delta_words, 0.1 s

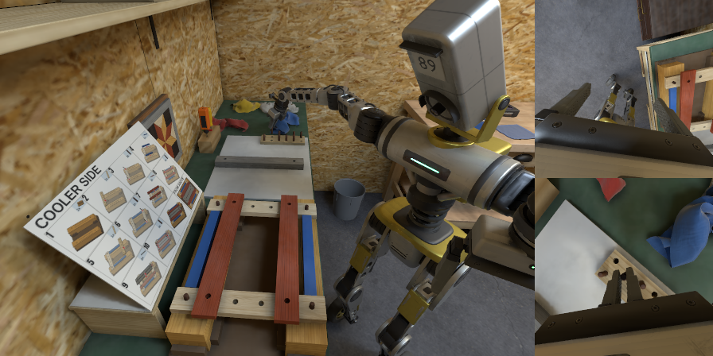R 17 637 1327, -32 91 28, 66 0 75, 11. L 289 348 183, 1 100 0, -86 1 51, 110. Base. Camera 737, -1 60 80, 100 1 0

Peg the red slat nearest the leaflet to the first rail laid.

R left 5 up 34 near 35 ccw 3 close 11 L right 0 B500500500
